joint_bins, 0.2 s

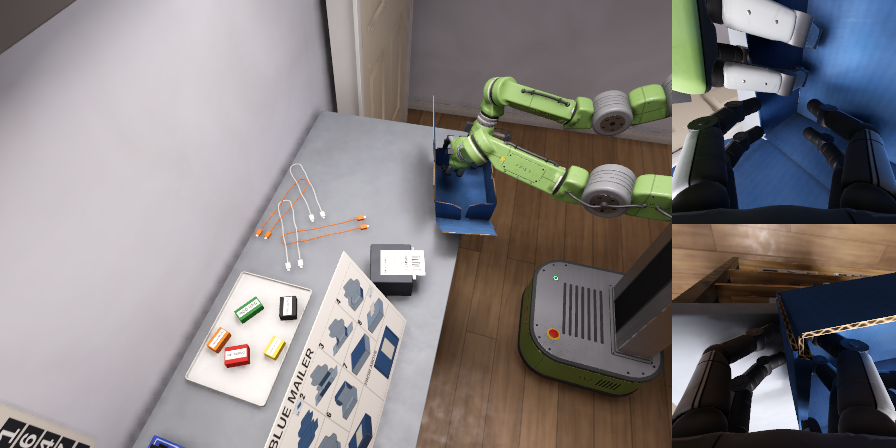R joints -5 0 51 54 48 -113 -51, 586 -105 18, 20 21 -96, -10 98 19, 15, tips 19 -12 143, 18 19 144, -18 22 145, -18 -4 144. L joints -13 7 56 36 56 -86 -41, 638 -56 71, 31 -58 -75, -13 76 -64, 49, tips 18 32 147, 18 -33 146, -18 -32 147, -18 31 147. Torso joints 692. Base. Camera 579 966 1036, 27 -55 -79, -94 -32 -9

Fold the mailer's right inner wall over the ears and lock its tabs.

128 128 128 128 128 128 128 39 128 128 128 128 128 128 128 128 128 128 128 128 128 128 128 128 128 128 128 68 128 128 128 128 129 127 128 128 128 128 128 128 128 128 128 128
